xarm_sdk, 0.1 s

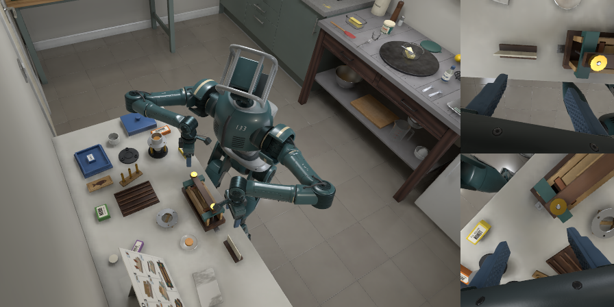R 272 -97 222, 0 0 -100, 73 68 0, 80. L 370 246 221, 1 0 -100, -49 -87 0, 80. Base. Camera 981 613 1449, -53 -37 -76, -64 76 9
right.set_servo_cartesian([272.0, -97.3, 222.1, -179.8, -0.2, 132.7])
right.set_gripper_position(621)
left.set_servo_cartesian([369.7, 245.8, 221.4, -179.9, -0.5, -29.4])
left.set_gripper_position(620)
base.move(0.0, 0.0, 0.0)

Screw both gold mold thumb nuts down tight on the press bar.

finish()
